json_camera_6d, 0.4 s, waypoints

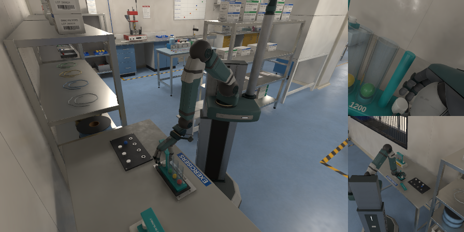R -52 241 937, -7 97 23, -91 3 -41, 34, tips 15 22 124, 24 71 125, 6 72 125. Base. Camera 1587, 1 -86 -52
{"arm": {"position": [-0.052, 0.241, 0.937], "rotation": [0.403, 0.235, -0.884, -0.912, 0.029, -0.408], "gripper": 0.034, "thumb": [0.015, 0.022, 0.124], "index": [0.024, 0.071, 0.125], "middle": [0.006, 0.072, 0.125]}, "base": [0.000, 0.000, 0.000]}

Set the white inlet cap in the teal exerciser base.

{"arm": {"position": [-0.054, 0.222, 0.926], "rotation": [0.398, 0.233, -0.887, -0.915, 0.026, -0.403], "gripper": 0.038, "thumb": [0.015, 0.020, 0.124], "index": [0.024, 0.072, 0.125], "middle": [0.007, 0.071, 0.125]}, "base": [0.000, 0.000, 0.000]}
